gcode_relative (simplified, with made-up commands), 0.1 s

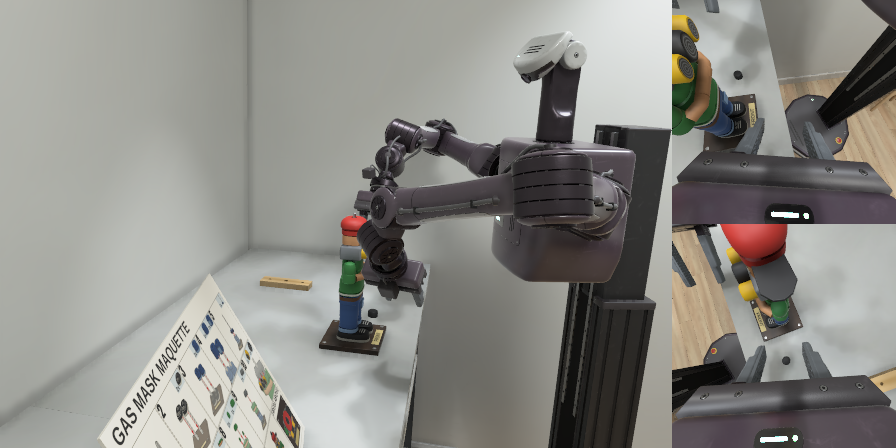R 408 -143 197, 24 40 -88, 86 -51 0, 51. L 358 77 142, -34 -61 -72, -87 49 0, 55. Base. Camera 548 1139 536, -4 -97 -22, -100 4 3

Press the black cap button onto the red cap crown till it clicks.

T1 G91 G1 X-4.8 Y-6.8 Z-21.1 A0.1 B0.1 C-1.2 S51.5
